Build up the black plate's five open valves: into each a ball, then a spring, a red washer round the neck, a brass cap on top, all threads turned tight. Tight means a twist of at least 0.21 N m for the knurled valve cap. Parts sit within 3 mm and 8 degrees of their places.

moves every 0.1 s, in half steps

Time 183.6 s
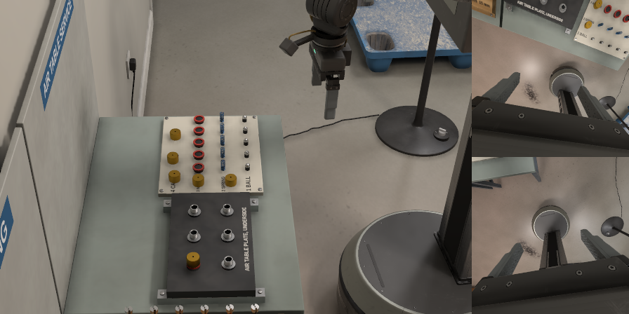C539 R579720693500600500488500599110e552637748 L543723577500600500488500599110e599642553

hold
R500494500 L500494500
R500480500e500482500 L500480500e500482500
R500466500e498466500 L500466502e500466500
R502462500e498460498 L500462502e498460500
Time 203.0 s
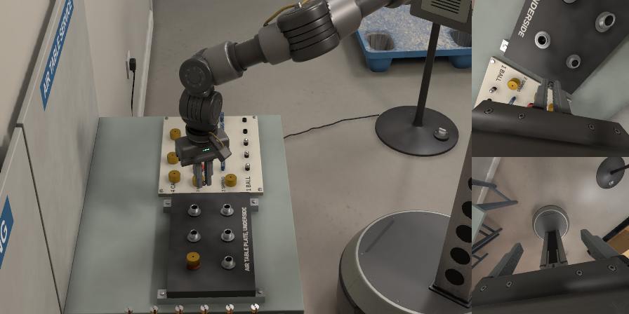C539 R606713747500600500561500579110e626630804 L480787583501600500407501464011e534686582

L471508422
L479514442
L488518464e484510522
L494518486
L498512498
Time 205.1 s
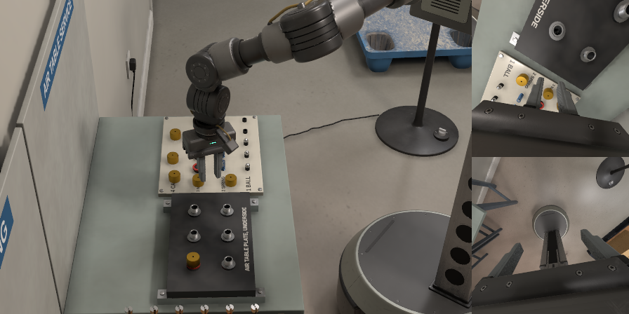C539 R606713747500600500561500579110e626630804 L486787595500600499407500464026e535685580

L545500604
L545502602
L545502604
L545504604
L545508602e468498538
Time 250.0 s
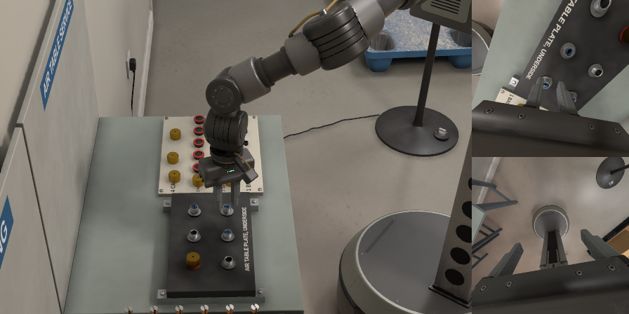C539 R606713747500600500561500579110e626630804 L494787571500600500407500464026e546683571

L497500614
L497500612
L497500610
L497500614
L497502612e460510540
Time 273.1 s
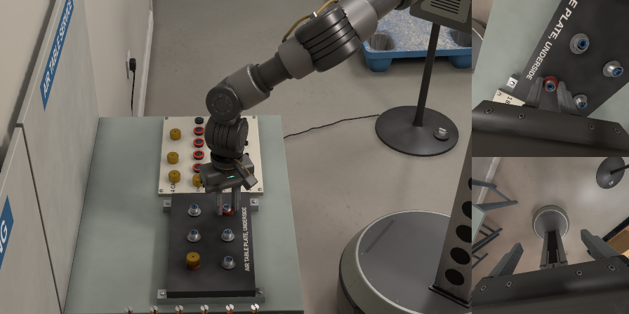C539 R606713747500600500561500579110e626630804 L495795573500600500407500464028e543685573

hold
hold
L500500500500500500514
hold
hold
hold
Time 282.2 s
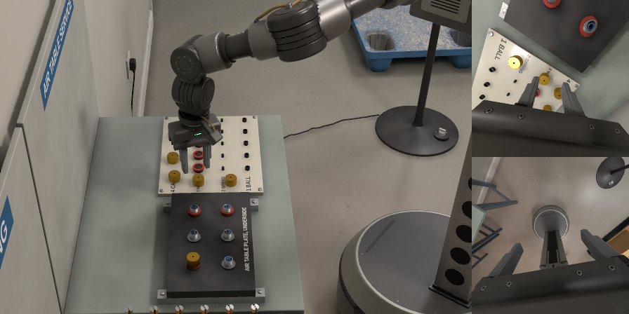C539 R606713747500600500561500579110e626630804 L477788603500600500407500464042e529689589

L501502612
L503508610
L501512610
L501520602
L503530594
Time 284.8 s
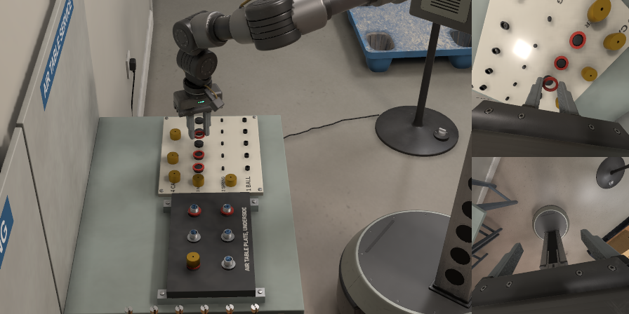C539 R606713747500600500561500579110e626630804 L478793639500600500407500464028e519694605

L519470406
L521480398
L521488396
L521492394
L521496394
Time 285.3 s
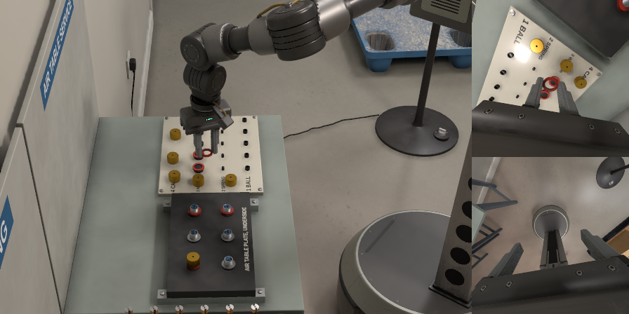C539 R606713747500600500561500579110e626630804 L483788612500600500407500464028e530689587

L521498394
L521500394
L519500394
L521500394
L521498394
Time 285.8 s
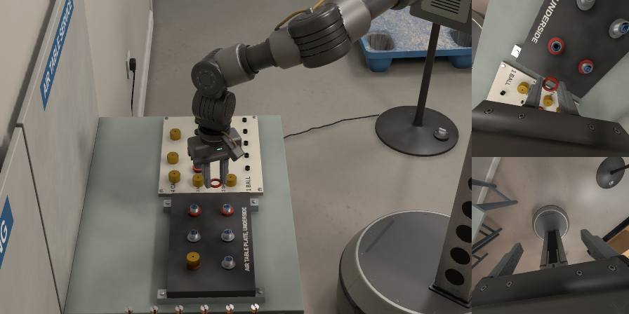C539 R606713747500600500561500579110e626630804 L489788584500600500407500464028e540685576

L521498396
L521500396
L519502402
L517504416
L513508438
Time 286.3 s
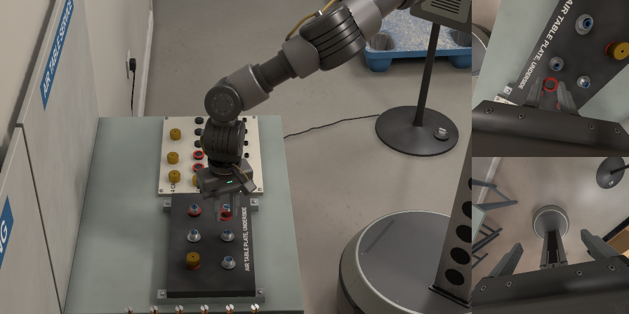C539 R606713747500600500561500579110e626630804 L494788558500600500407500464028e545684572

L508512460
L504510480
hold
L500500500
L500500500
hold
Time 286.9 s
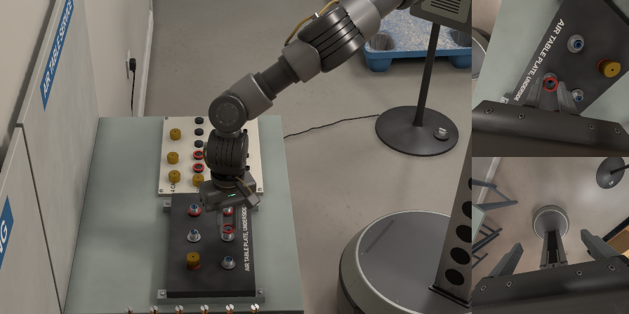C539 R606713747500600500561500579110e626630804 L495790552500600500407500464028e544685572

L500502500
L500506502
L500510502
L502512500
L502512498
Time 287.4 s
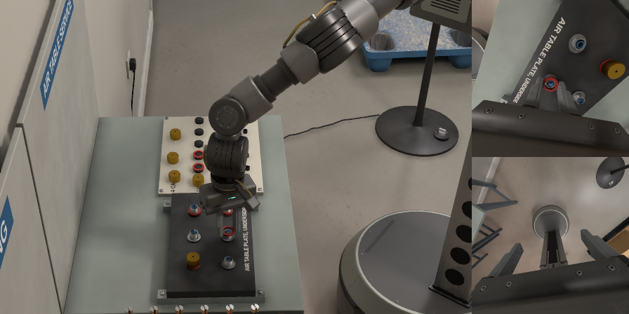C539 R606713747500600500561500579110e626630804 L495792552500600500407500464028e543686573

L500510500
L500510500
L500512500
hold
L500504502
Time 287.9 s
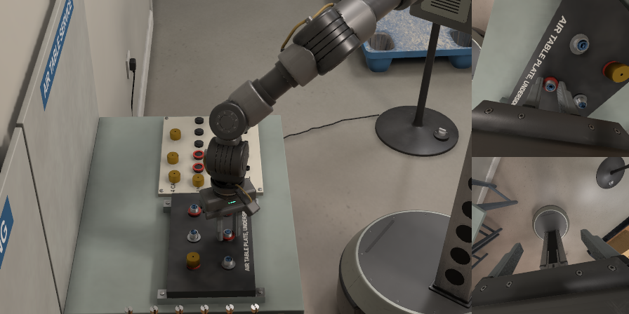C539 R606713747500600500561500579110e626630804 L495795552500600500407500464028e542687574

hold
hold
hold
L500498500500500500514
hold
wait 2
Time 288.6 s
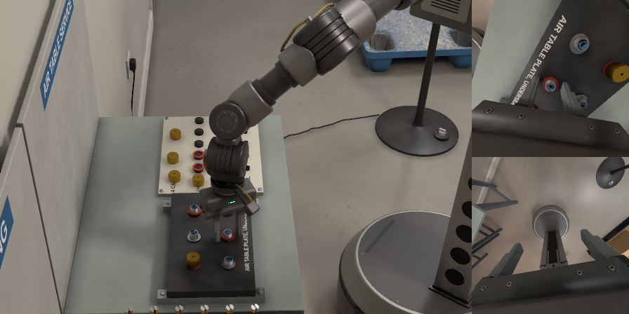C539 R606713747500600500561500579110e626630804 L495795552500600500407500464042e542687574

hold
hold
L502492500
L502478500
L500468506
L496468518
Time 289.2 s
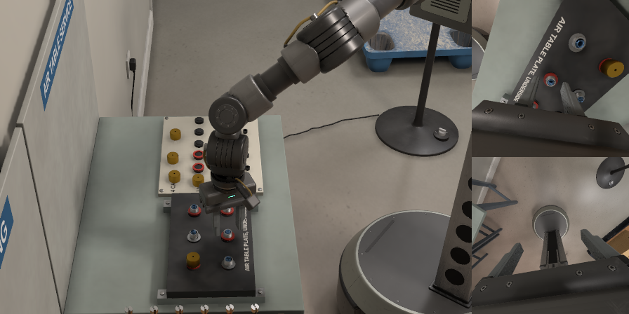C539 R606713747500600500561500579110e626630804 L495790553500600500407500464042e544685573

L492476540
L485484566
L481492586
L477498600
L477500606
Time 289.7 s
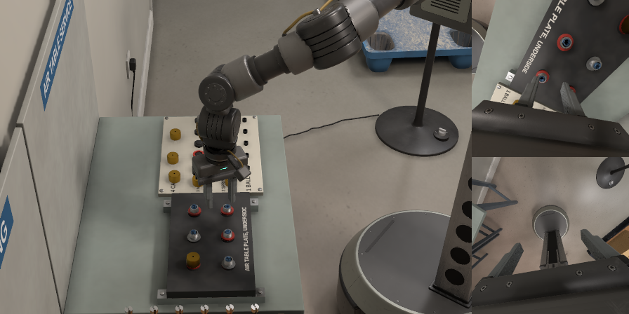C539 R606713747500600500561500579110e626630804 L490787573500600500407500464042e543684573

L475500608
L477500608
L477500608
L477500608e464508540
L477504608e457508550
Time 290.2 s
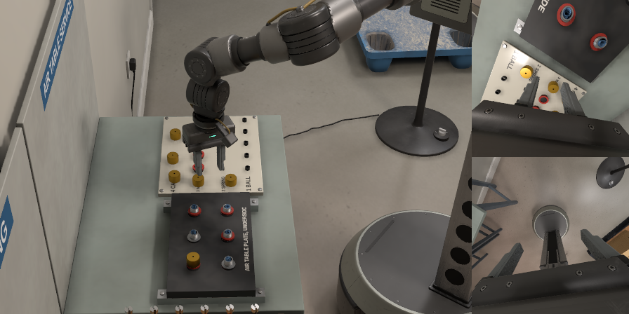C539 R606713747500600500561500579110e626630804 L484788601500600500407500464042e534687581

L475506606
L477512606500500500500
L479520600
L481530588
L485538566
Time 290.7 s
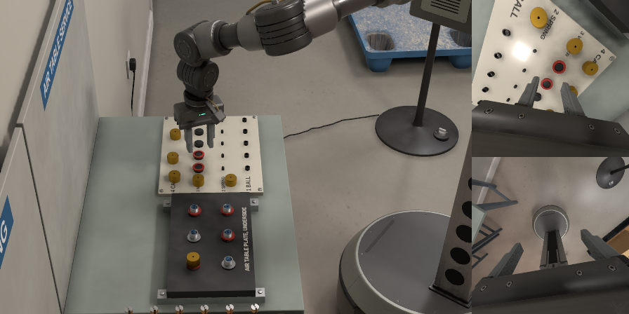C539 R606713747500600500561500579110e626630804 L478793627500600500407500464042e523692597

L492544540
L496544520
L500534506
L500520500
hold
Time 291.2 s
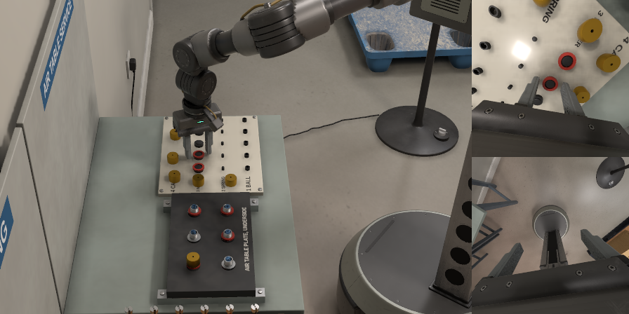C539 R606713747500600500561500579110e626630804 L477802631500600500407500464042e520698604

L500502500
hold
hold
L500498500500500500484
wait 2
L502500500
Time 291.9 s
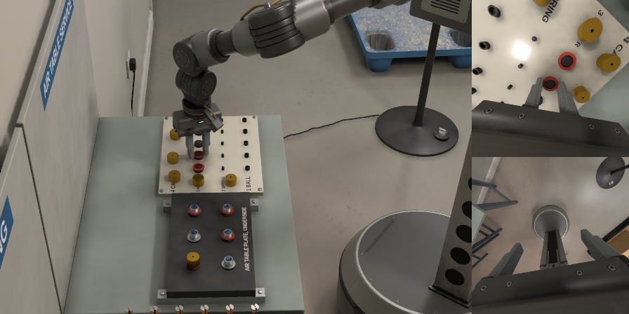C539 R606713747500600500561500579110e626630804 L477802631500600500407500464028e520698604

hold
hold
L500490500500500500497
L500474500
L500458488
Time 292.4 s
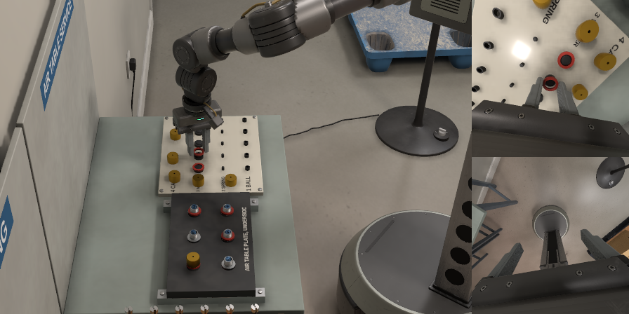C539 R606713747500600500561500579110e626630804 L477798631500600500407500464028e521697603

L500450470
L501452440
L499460412
L499474392
L499484384
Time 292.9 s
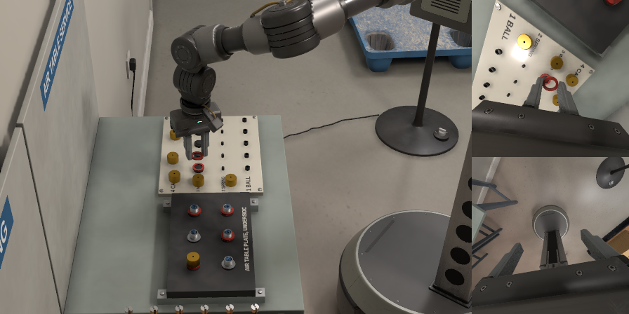C539 R606713747500600500561500579110e626630804 L477788610500600500407500464028e526690592

L501492382
L499496384
L499498384
L499498386
L499500382
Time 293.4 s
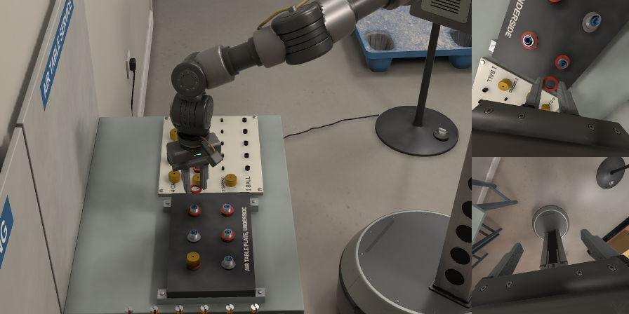C539 R606713747500600500561500579110e626630804 L477787579500600500407500464028e532689585

L499502384
L499502390e482526528
L499504402e476544544
L497506424e480556546
L499510450
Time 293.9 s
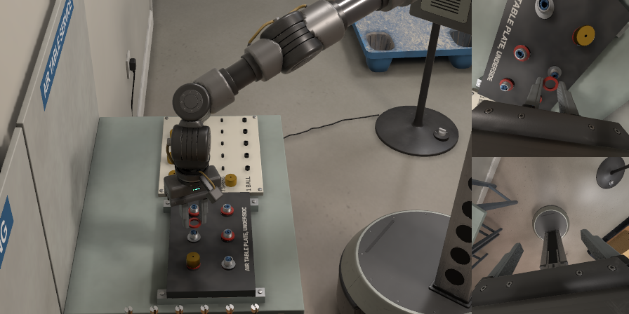C539 R606713747500600500561500579110e626630804 L477789554500600500406500465028e527699593

L498510474
L500506488
hold
hold
hold
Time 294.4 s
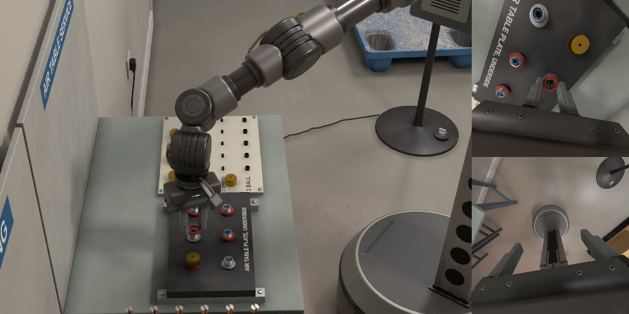C539 R606713747500600500561500579110e626630804 L477790552500600500407500464028e527703595

L500502502
L500506500
L502510500
L502512500
L500512500
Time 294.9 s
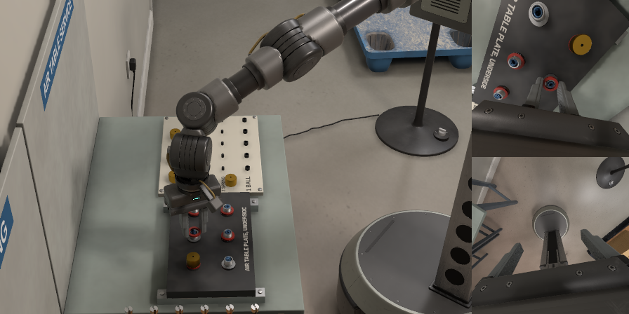C539 R606713747500600500561500579110e626630804 L477792552500600500407500464028e528704595

L500510500
L500510500
L500512500
L500510500
hold
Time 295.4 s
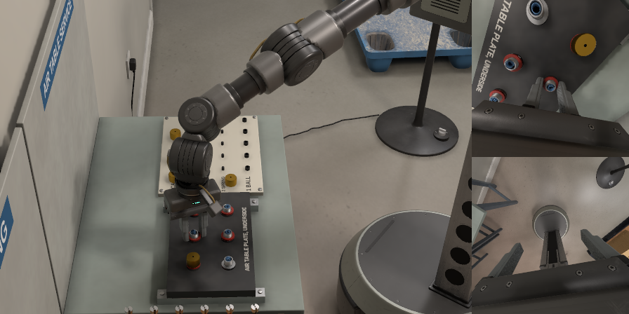C539 R606713747500600500561500579110e626630804 L477795552500600500407500464028e528707595

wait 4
L500498500
hold
hold
hold
L500498500500500500514
hold
L500500500
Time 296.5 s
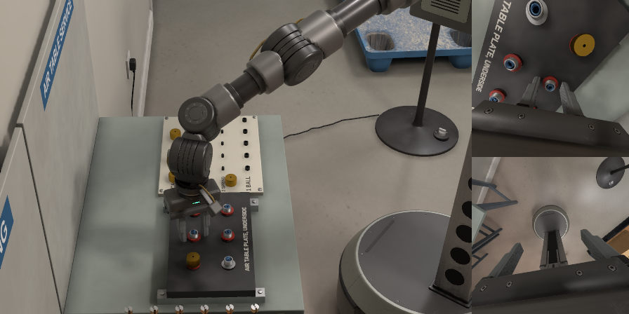C539 R606713747500600500561500579110e626630804 L477794552500600500407500464042e528707595

hold
L502492500
L502478500
L500468506
L500468518
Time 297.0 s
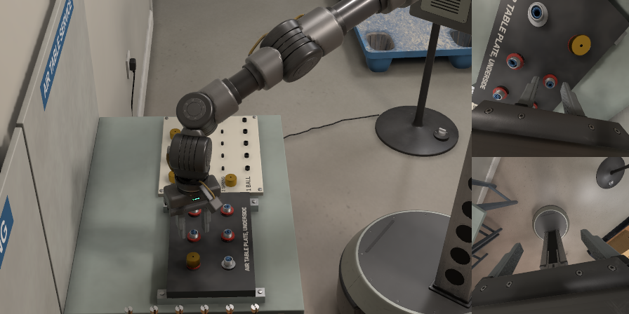C539 R606713747500600500561500579110e626630804 L477791552500600500407500464042e527703595

L502476540e502444476
L503486564e514436458
L503492588
L503494602
L503498606
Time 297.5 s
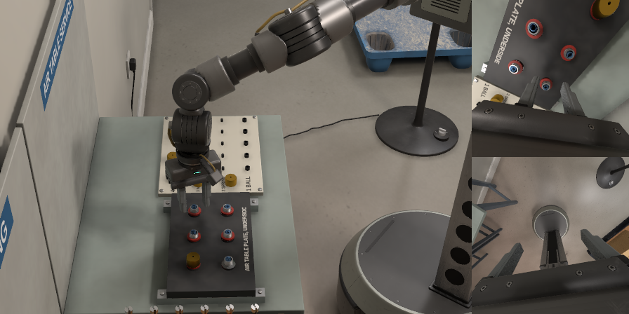C539 R606713747500600500561500579110e626630804 L477787570500600500407500464042e531690586

L501500608
L501500608
L501500608
L501504608
L503510608
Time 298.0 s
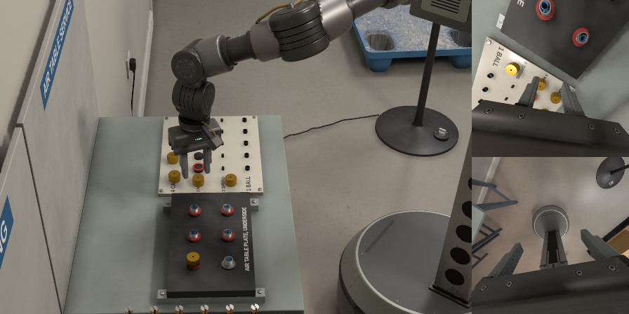C539 R606713747500600500561500579110e626630804 L477788599500600500407500464042e530689587

L503518598
L501530584
L501542560
L502550536
L502548516
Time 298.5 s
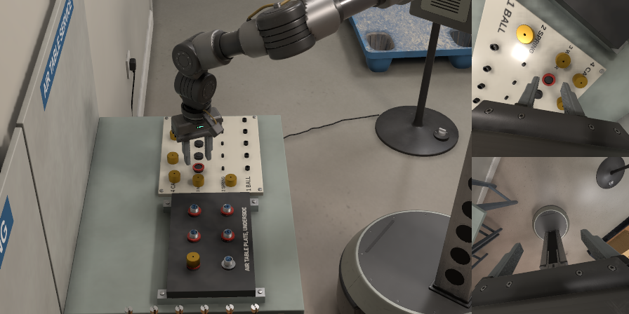C539 R606713747500600500561500579110e626630804 L477796618500600500407500464042e524694596

L500536504
L500520500
hold
hold
L500500500
hold
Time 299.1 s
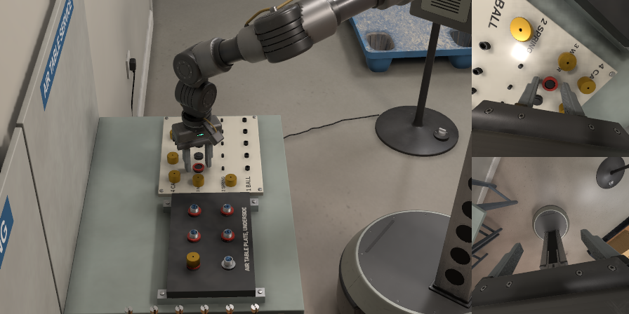C539 R606713747500600500561500579110e626630804 L477802618500600500407500464042e523697598

L500500500500500500484
hold
hold
hold
L502490500
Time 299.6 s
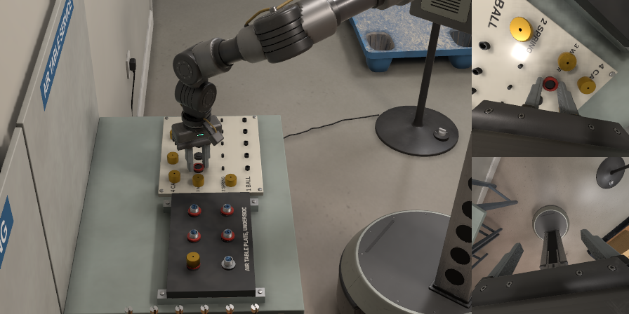C539 R606713747500600500561500579110e626630804 L477801618500600500407500464028e523697598

L500474500500500500497
L502458490
L506446474
L513448450
L517458422
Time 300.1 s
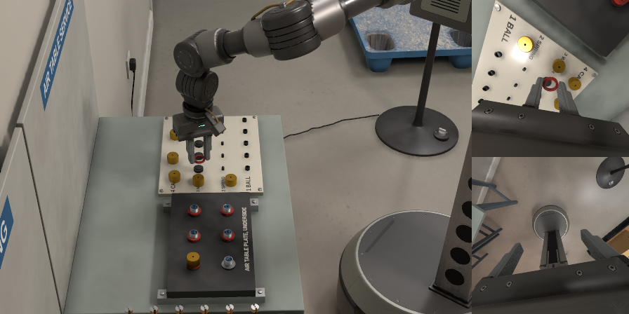C539 R606713747500600500561500579110e626630804 L479790611500600500407500464028e527691592

L521472400
L523486390
L523496388
L523498388
L523498386
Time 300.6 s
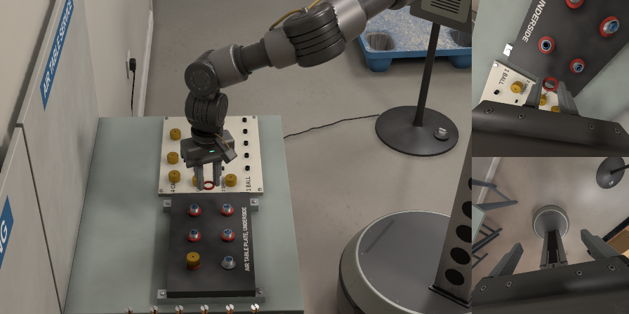C539 R606713747500600500561500579110e626630804 L485787582500600500407500464028e537686579

L523500386
L523500386
L523500386
L523500388
L523500390
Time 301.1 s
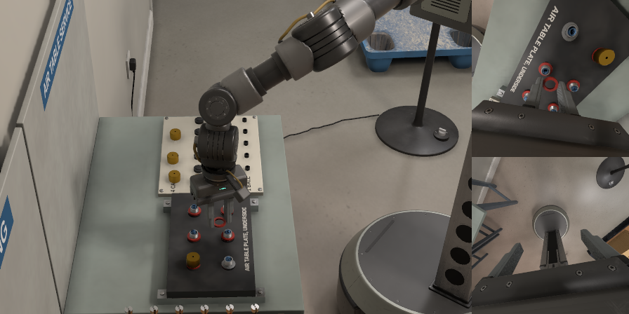C539 R606713747500600500561500579110e626630804 L491787552500600500407500464028e541686575

L521502396
L519504408
L515506428
L510510452
L506512476
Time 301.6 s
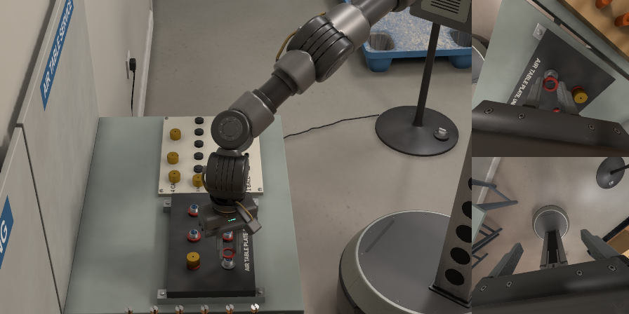C539 R606713747500600500561500579110e626630804 L495789533500600500407500464028e540693577

L502506492
hold
hold
hold
L500500500
L500504498
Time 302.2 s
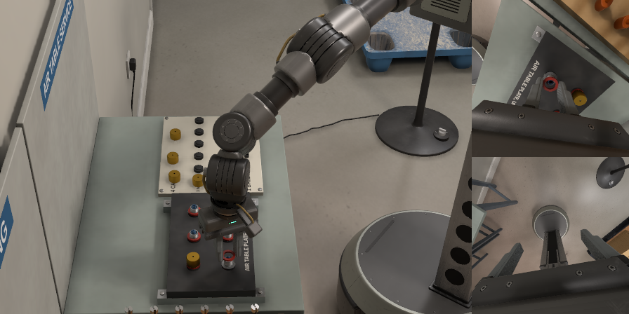C539 R606713747500600500561500579110e626630804 L495790532500600500407500464028e540694577

L502510500
L502512500
L500510500e500500500
L500510500
L500510500
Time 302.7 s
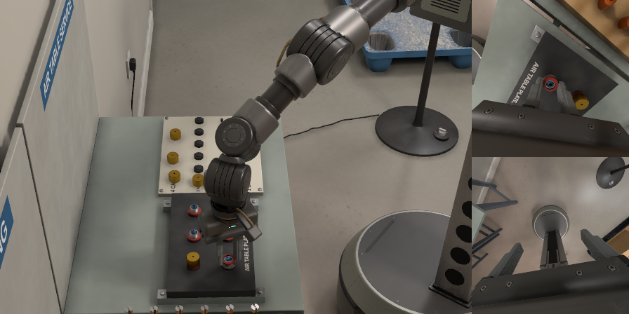C539 R606713747500600500561500579110e625630804 L495792532500600500407500464028e540695577

L502512500
L500510500
L500508500
hold
hold
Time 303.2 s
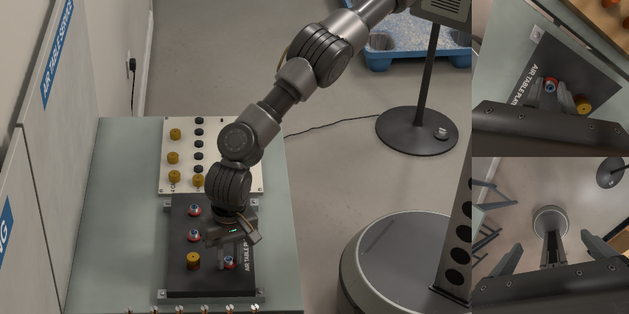C539 R606713747500600500561500579110e625630804 L495795532500600500407500464028e540697578

hold
L500498500500500500516
hold
hold
hold
L500490502500496500500
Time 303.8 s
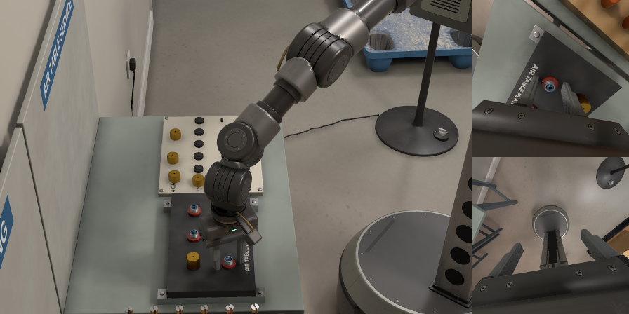C539 R606713747500600500561500579110e625630804 L495795532500600500407500464044e540697578

L500474502500490500500
L498466508500478500500
L496468522500462500500
L487478550500448500500
L481488578500440500500
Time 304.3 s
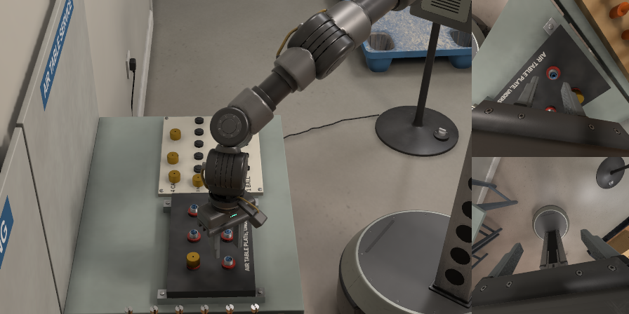C539 R606713747500600500561500579110e625630804 L494788537499600500419500441044e540690576

L473494600500438500500
L471496608500438498500
L469498612500438498500
L469500614500438500500
L469500614500438500500
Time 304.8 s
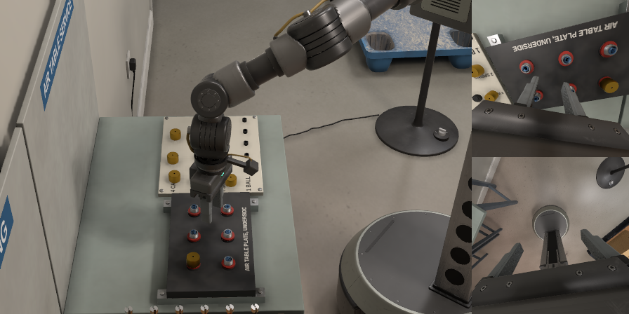C539 R606713747500600500561500579110e625630804 L486787565500600499464499407044e539687577

L469500614502438500500
L469500614502438500500
L471500614500436500500
L471500612500436500500
L469500614500438500500
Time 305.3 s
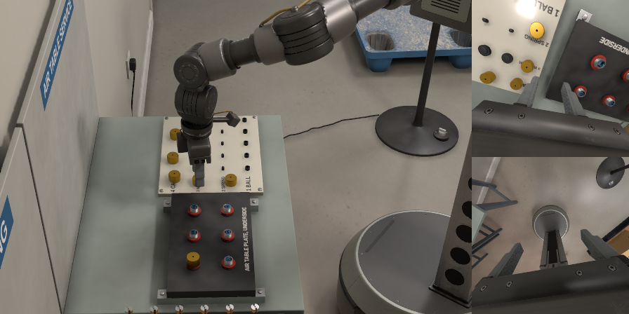C539 R606713747500600500561500579110e625630804 L478787594500600500520500402044e531689586

L469500614500438500500
L469500614500436500500
L469502612500436500500e459514572
L469504612500438500500
L469506612500438500500
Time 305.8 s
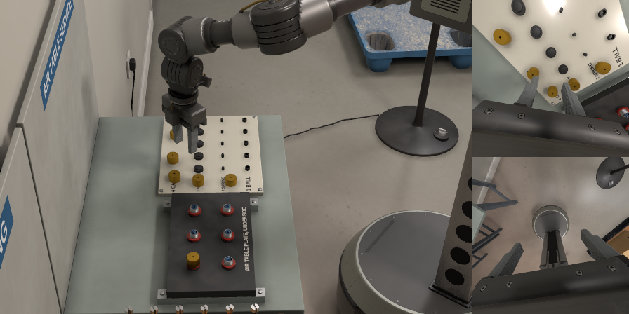C539 R606713747500600500561500579110e626630804 L469788624500600500570500429044e520694603

L471510614500438500500
L473516604500440500500
L475524590500440502500
L481530566500448502500
L490530538500466500500
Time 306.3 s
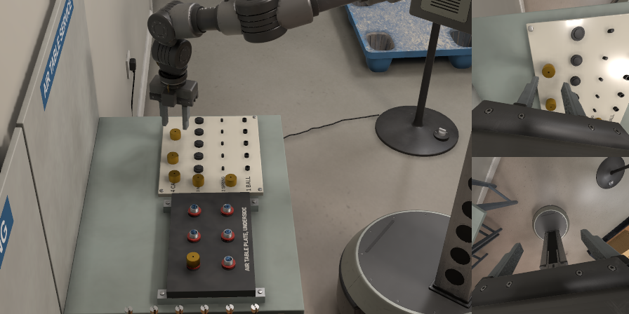C539 R606713747500600500561500579110e626630804 L462793649500600500597500475044e513701627

L496522514500482500500
L500510502
hold
hold
hold
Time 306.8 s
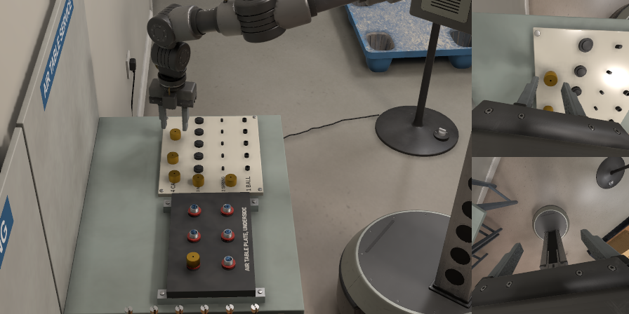C539 R606713747500600500561500579110e626630804 L461796651500600500598500483044e513704631

L500516500
L502530500
L502530500
L500522500
hold
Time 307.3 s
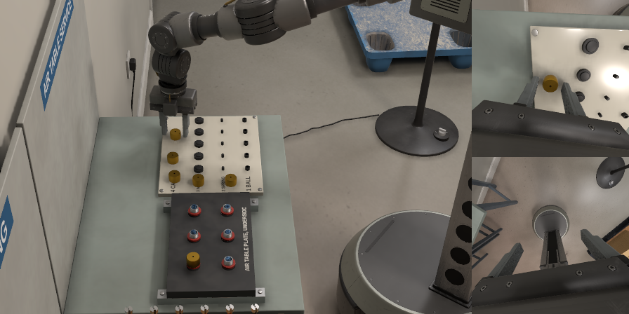C539 R606713747500600500561500579110e626630804 L461801651500600500598500483044e514707634

hold
hold
L502500500500498500477
hold
L500500498500500500500
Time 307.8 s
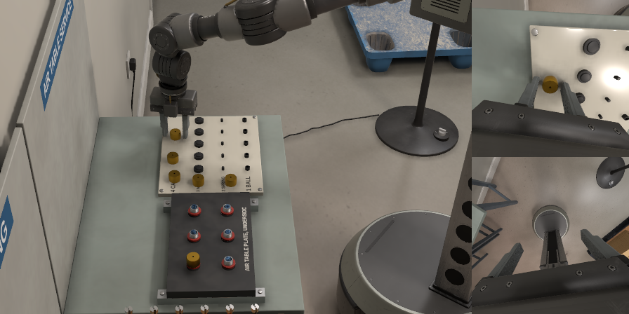C539 R606713747500600500561500579110e626630804 L462802651500600500599500483034e514707634

hold
hold
hold
L500490500500496500492
L500474500500488500500
L504458492500470500500
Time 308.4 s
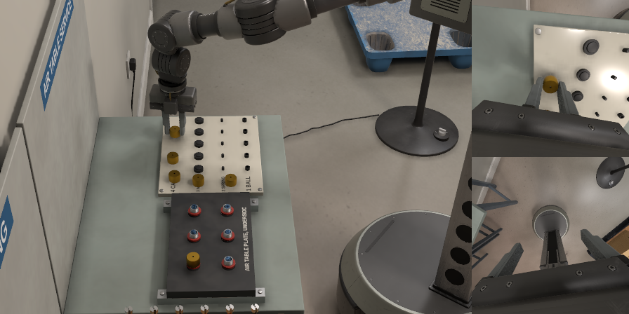C539 R606713747500600500561500579110e626630804 L461799651500600500599500490028e514706632

L512448478500446500500
L520448454502428500500
L531456426502420500500
L539468408502418500500
L541478398500416500500
